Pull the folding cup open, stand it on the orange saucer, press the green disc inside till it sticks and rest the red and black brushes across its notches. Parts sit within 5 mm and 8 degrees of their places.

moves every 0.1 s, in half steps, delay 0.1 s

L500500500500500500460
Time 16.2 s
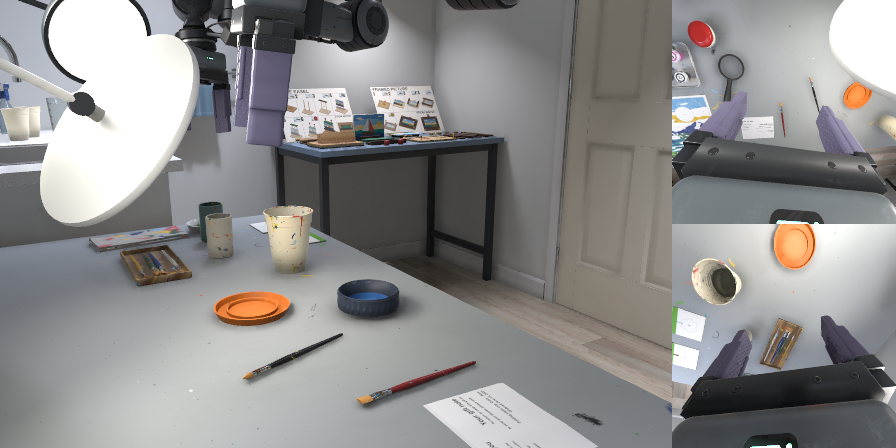C514 R442519498505599485454489412094e511472558 L481511378486599503474493596094e547466444

R506502499500502502500 L507504504498506500460
R516506500501506506500 L518508510498518500460
R534512502501514513500 L536518522496534499500
R547516502500520518500 L552526532492550498460
R563522504498524520500 L564532543492562498460
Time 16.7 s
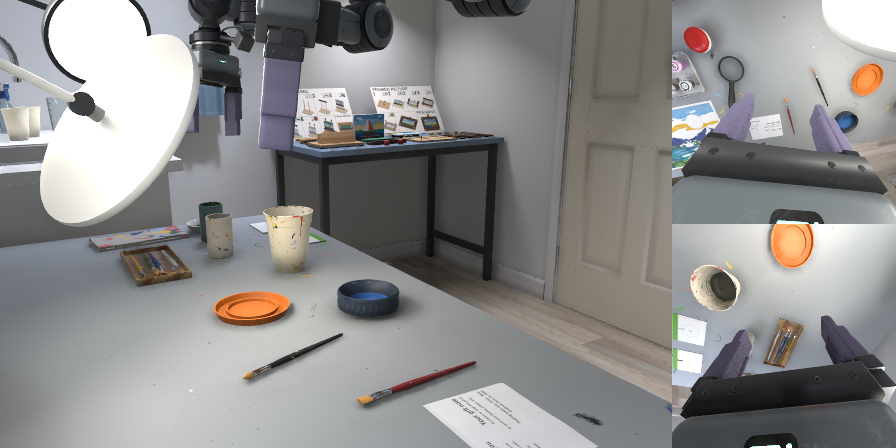C514 R447521498497599486449486415094e514473562 L487513382487599503493496600068e550468447

R572524500493528521500 L569536550492572498467
R572524498491530521500 L568538554490578498500
R572526498490528518500 L565538556491580496500
R570526497486528515500 L559536556493580496500
R573528496483528513500 L557536558494578499500
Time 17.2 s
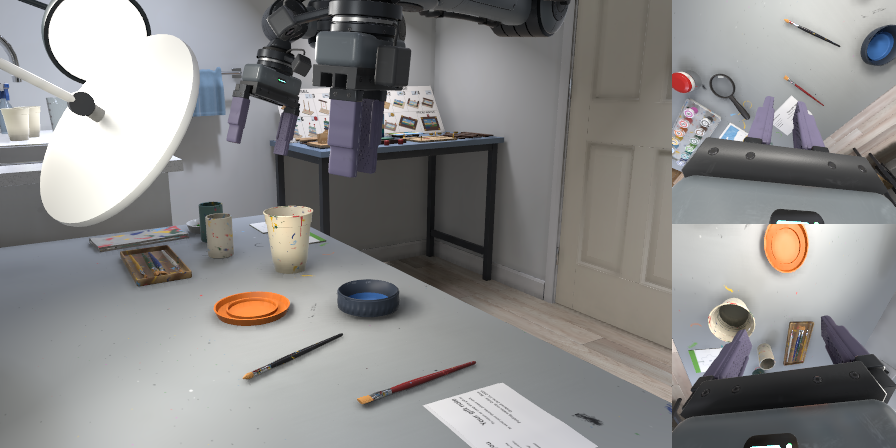C514 R467528498474595482432469433094e524473580 L505523396492600502560504580028e566473463

R573528496481526510500e580484518 L554536561494578499500
R571530495480526508500e578480520 L549536564495580497500
R567530495476524505500e574476519 L543536565495580497500
R567530493475524501500e567474521 L538534566496578499500
R565530494474522498500e557474521 L536534570497578497500
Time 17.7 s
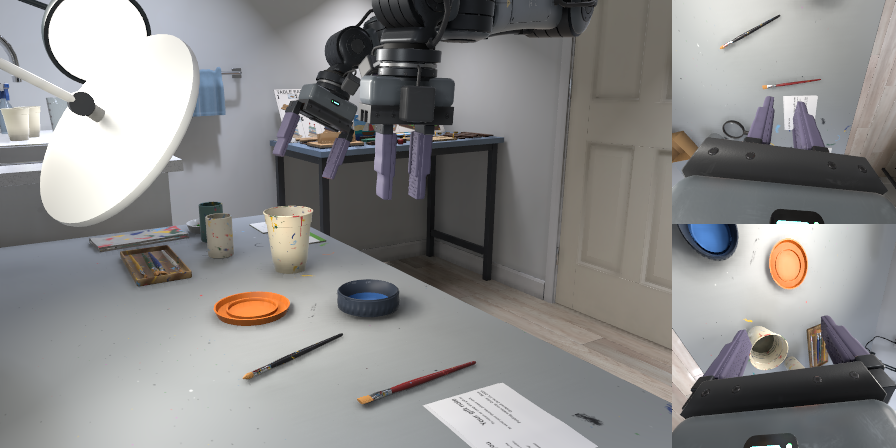C514 R486536497462588472421454460094e545468585 L519533414495600501599504515028e581472477

R566532490472522496500e549476521 L529534570497578497500
R566534490469520491500 L527534572498578498500
R564532490468518489500 L523532573498580500500
R561534491469518485500 L516530575498580500500
R562534487468516480500 L511530576498578498500e560486434
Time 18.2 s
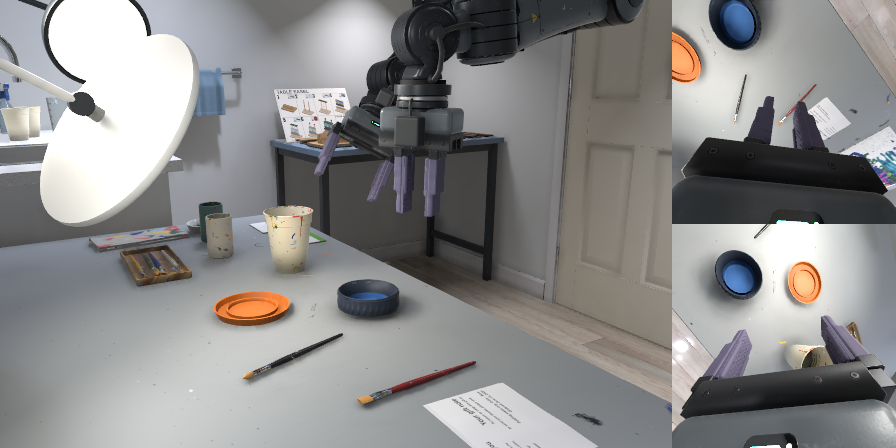C514 R502544495461582458413452487094e558462591 L525541432498600500586502449028e600469479

R560534489464516478500 L507530579498578500500e546488416
R560536489463514475500 L504532581500578500500e528490412
R558536488465512472500 L499530584500578498500e505492413
R552534487466510470500 L494528583500576498500e484496418
R546530488467508472500 L492526572500566500500
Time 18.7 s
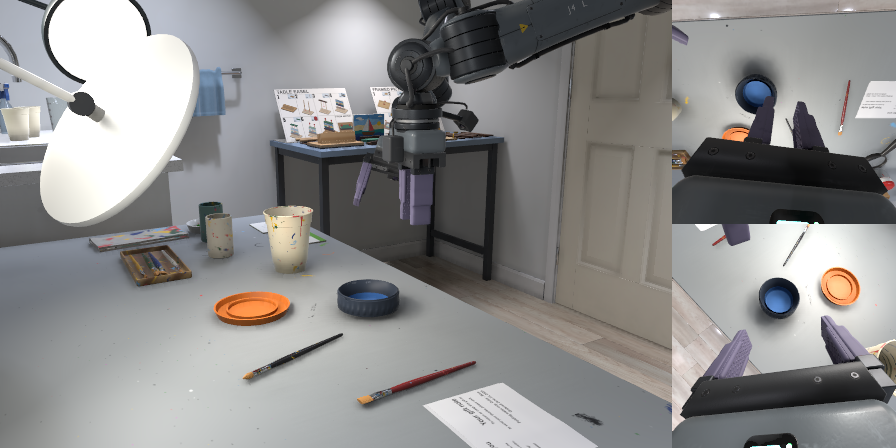C514 R520554491471573438405474514094e561459593 L527550455500600500526500403028e611465456

R539526492473504475500 L491520559502554500500
R528518492480502479500 L491514541502540500500
R515512495487502487500 L492508527500526500500
R511508496494500492500 L497504514500514500500
L499502506
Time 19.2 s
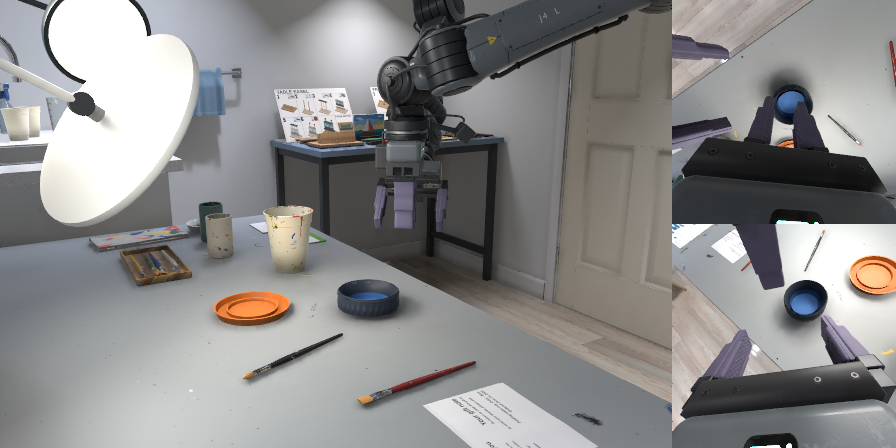C514 R529560489482561423402499522094e557462592 L525555470500600500478500402028e603466444

hold
hold
L500500500
B504497506
B514490520
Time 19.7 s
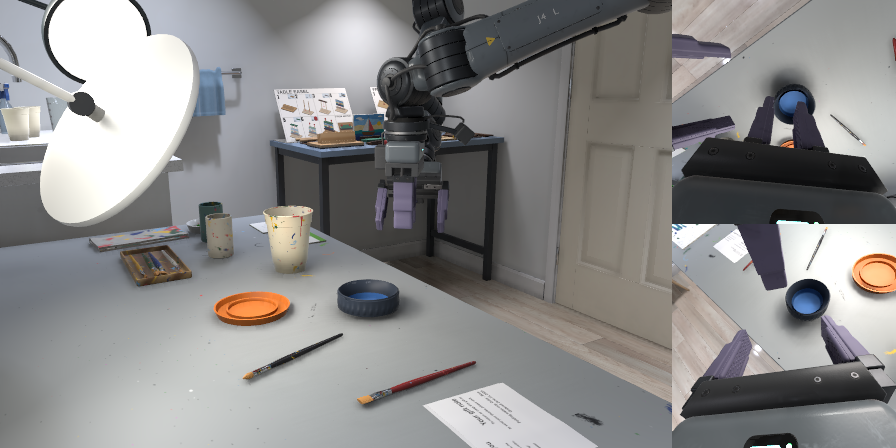C514 R530560489483561423402500522094e557462592 L525555470500600500478500403028e603466444

B526482538
B536477552
B540474558
B538476555
B530480544
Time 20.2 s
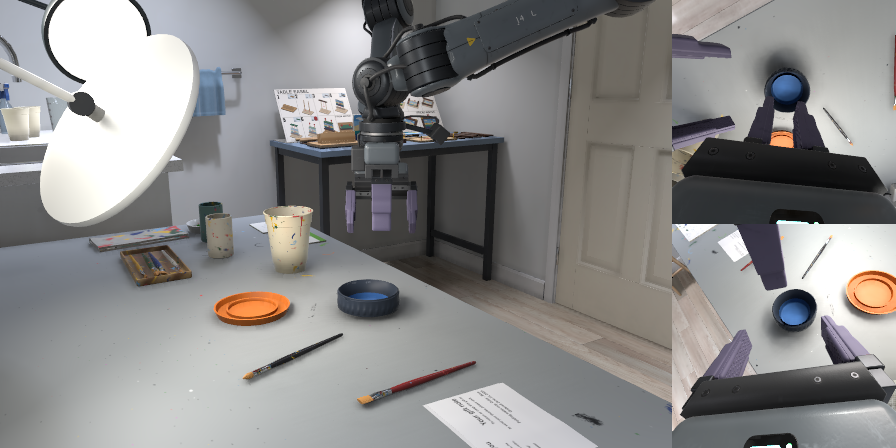C514 R515560486496561421400500505094e529462592 L514555467500600500495500400028e597466453

B518488526
hold
hold
hold
hold
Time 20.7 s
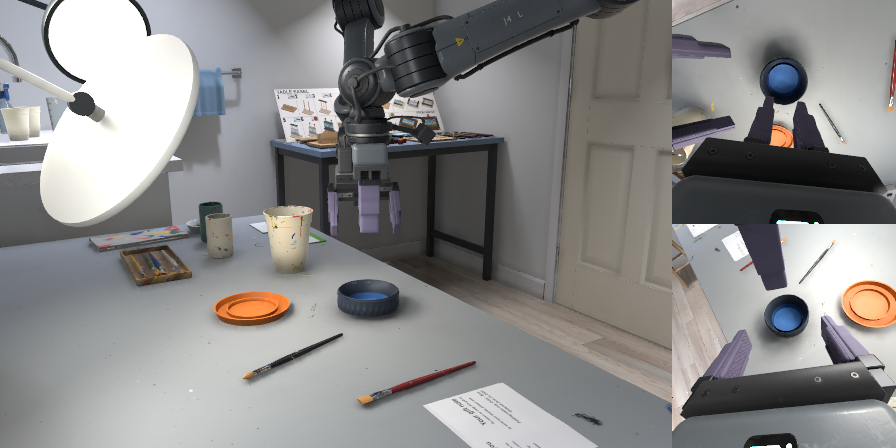C514 R511560484502561421400500498094e512462591 L511555465500600500501500400028e592466458

hold
hold
hold
R500508500e500508500 L500508500e500508500
R500524500e500524500 L500524500e500524500
R500538500e500538500 L500538500e500538500
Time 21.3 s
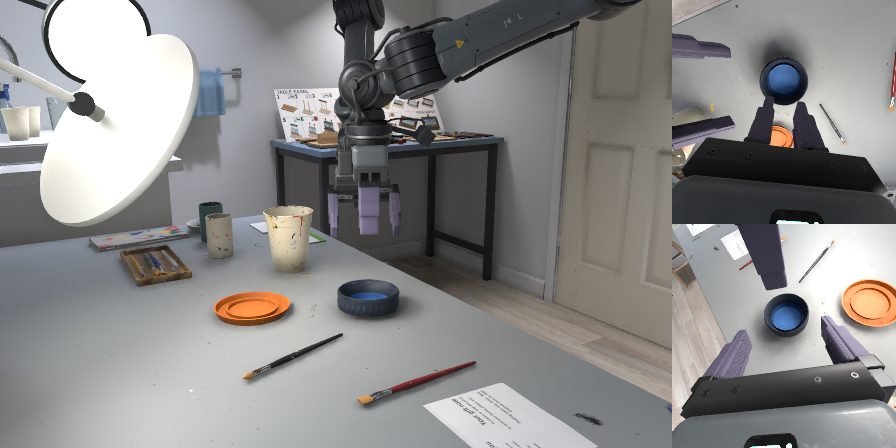C514 R511562484501561421400500498094e513462590 L511557465500600500501500400028e592467457

R500544500e500544498 L500544500e500542500
R500544500e498542498 L500544500e498542498
R500536500e502538502 L500536500e502540500
R500522500e501526504 L500522500e503528503
hold
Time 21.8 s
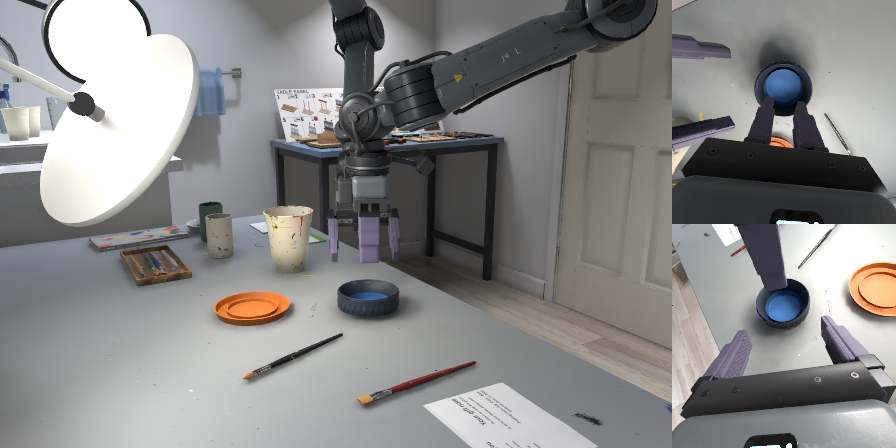C514 R510573484501561421400500498094e513474590 L511568465500600500501500400028e592478457

hold
hold
hold
L500500500
R500504498 L500510500
R499512494 L498526500
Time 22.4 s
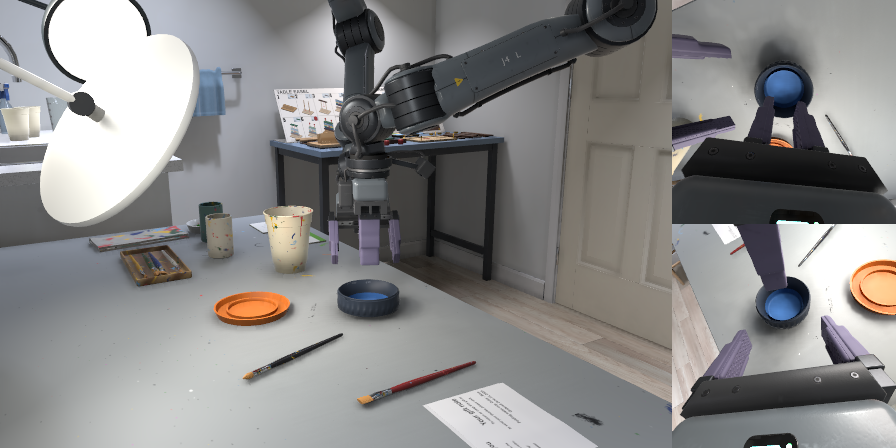C514 R511573484501561421400500498094e513475591 L511568465500600500501500400028e593479457

R499524487 L498542500
R498534483 L498554502
R499536479 L500554500
R499532477 L500542500
R501524478 L500526500500500500520
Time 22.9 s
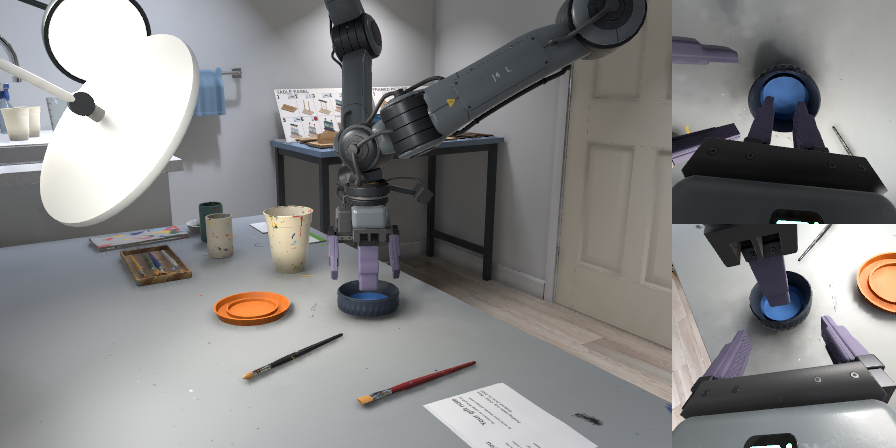C514 R510580480501561421400500498094e510478583 L510579465500600500501500400028e587480454

R501514480 L498512500
R501510480
R501506480
R501504480
R500504484500500500500
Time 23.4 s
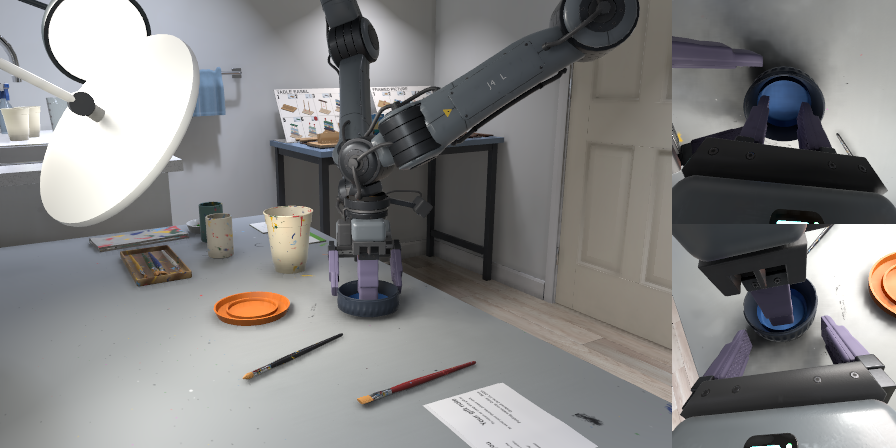C514 R510584474501561421400500498094e508480575 L510583465500600500501500400042e586481454

R499500487
R499500494
hold
hold
R500500500500500500484
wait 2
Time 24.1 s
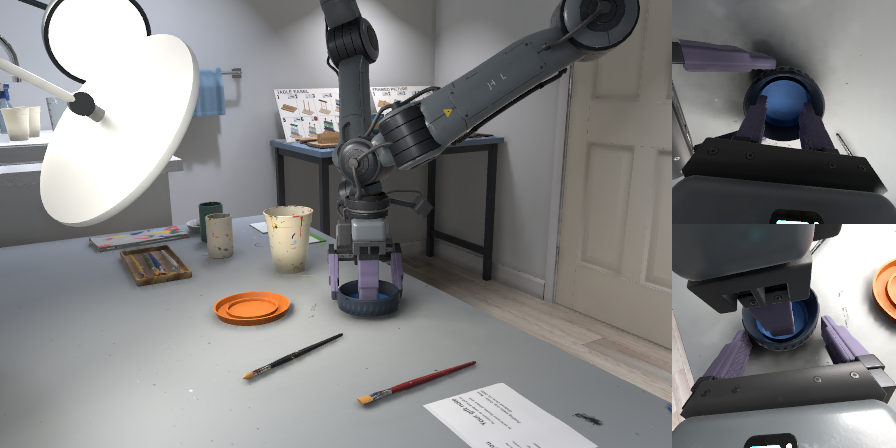C514 R510585471501561421400500498094e508481572 L510583465500600500501500400044e586481454

hold
hold
hold
R499490496
R499476496
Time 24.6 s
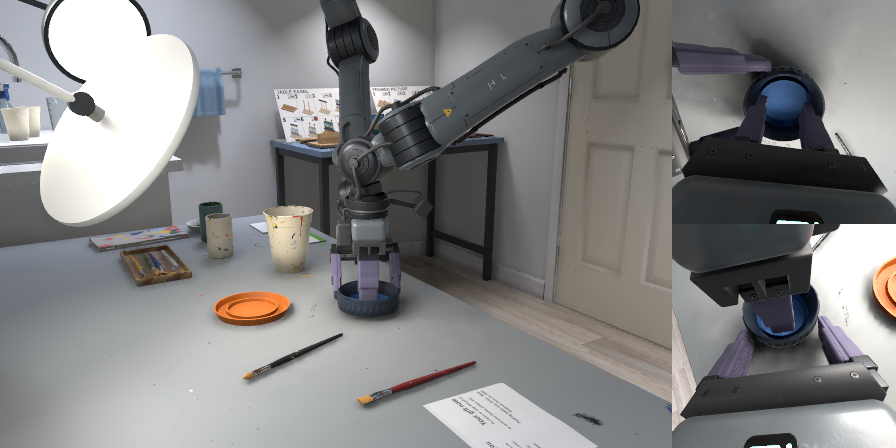C514 R511585472502561421400500498086e508481573 L510583464500600500501500400044e586481454

R499462494498500500491
R502450492 L503504503
R500450492e513488532
R499458494e509490525
R497470493498500500510e507494516
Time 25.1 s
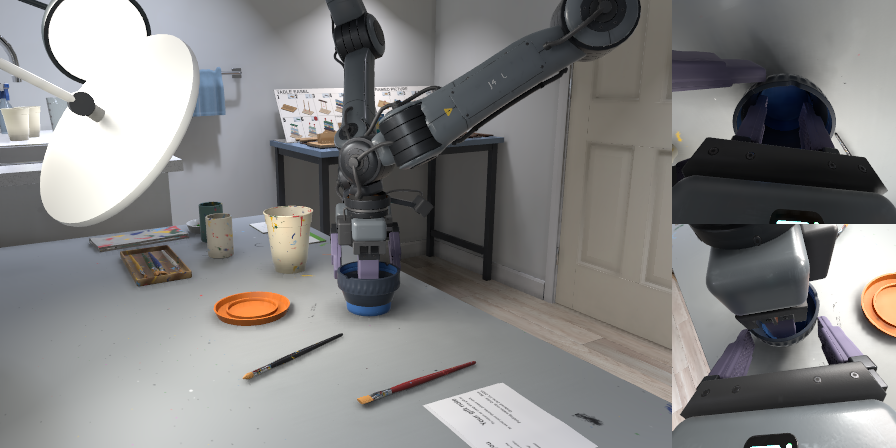C514 R511575472502562421400500498085e512478580 L510583464500600500501500400044e586481454

R499484494
hold
hold
R500498508
R500494527
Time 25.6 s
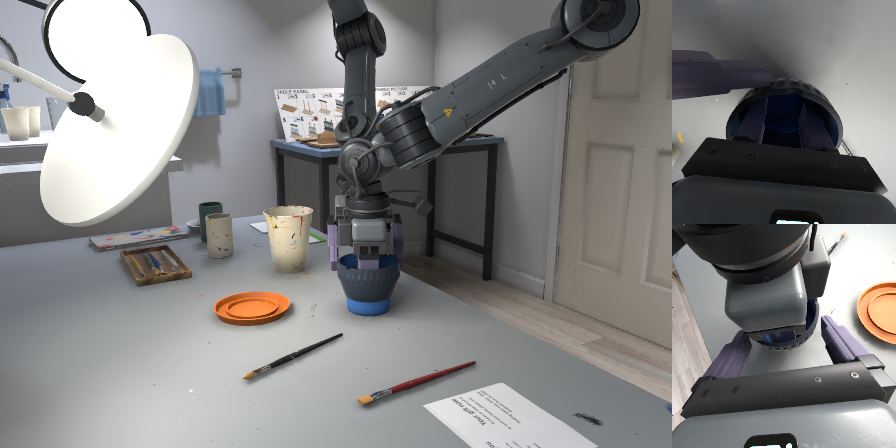C514 R510572472502561421400500498094e513477582 L511583465500600500501500400044e586481454

R498482547 L500492502
R492460562 L500480502
R484436562 L498470500500504500500
R477416548e507458579 L492462498500512500500
R464414543500500502460e495460575 L486468497500522500500
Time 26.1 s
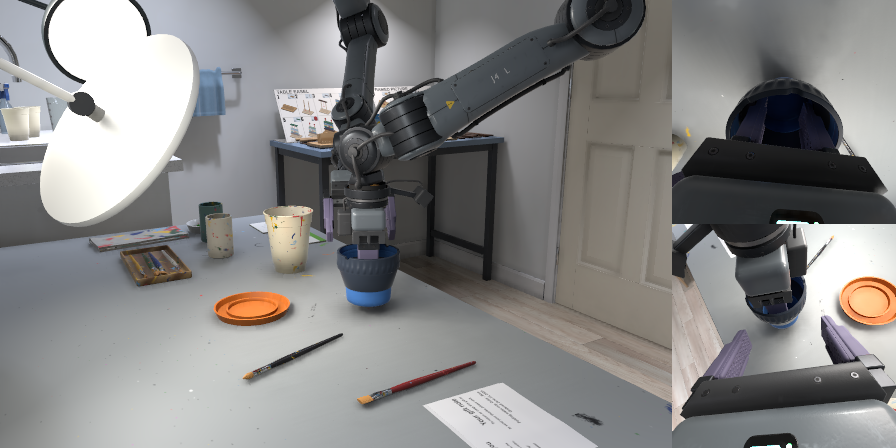C514 R508561486502561421400500498094e515471596 L510578465500600500499500400044e587480454

R451428554e483462574 L482486498500530500500
R439454568 L479498501500534500500
R431480577 L477500501500536500500
R429496580502500500500 L478500499500538500500
R426502584508496502500 L478500499500538500500
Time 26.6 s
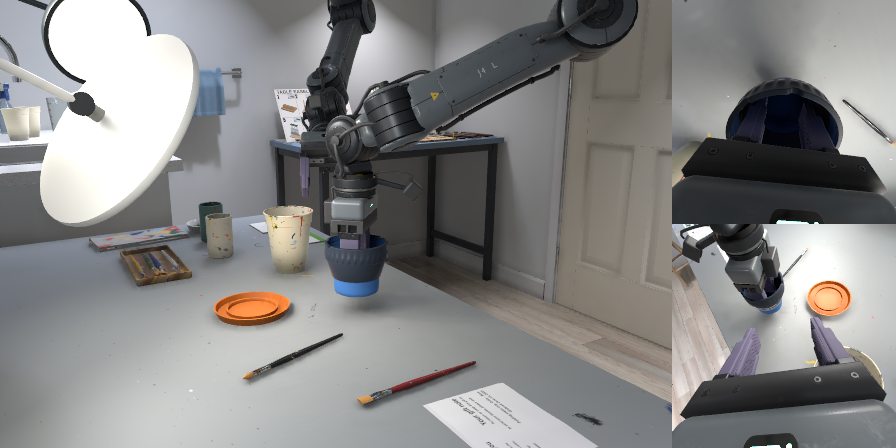C514 R493547503502562421400500498061e510461616 L505575465500600500468500405044e584481451

R427504586514494503500 L478500499500536500500
R427504586521492505500e438470549 L477500501500536500500
R430504585525490506500e439470542 L480500499500536500500
R427506586527488506500e471476526 L478500499500536500500
R431506587527488506500e502486511 L478498499500538500500
